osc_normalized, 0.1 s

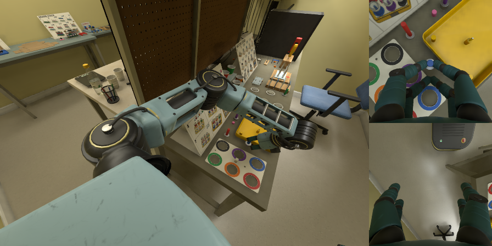R 379 -238 143, 0 0 -100, 0 100 0, 112, tips 19 -66 131, 19 66 131, -19 66 131, -19 -66 131. L 546 147 67, 17 43 -89, 93 -38 0, 7, tips 19 11 131, 19 -12 130, -19 -5 130, -19 6 130. Base. Head 55 48. Camera 99 64 566, 38 55 -74, 82 -57 0

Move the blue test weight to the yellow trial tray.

[0.000, 0.000, 0.000, 0.000, 0.000, 0.000, -1.00, 0.000, 0.000, 0.000, 0.000, 0.000, 0.000, 0.000, 0.000, 0.000, 0.000, 0.000, 0.000, 0.002, 0.002, -0.030, 0.000, 0.000, 0.000, 1.00, 0.000, 0.000, 0.000, 0.000, 0.000, 0.000, 0.000, 0.000, 0.000, 0.000, 0.000, 0.000, 0.000, 0.000, 0.000, 0.000, 0.000]
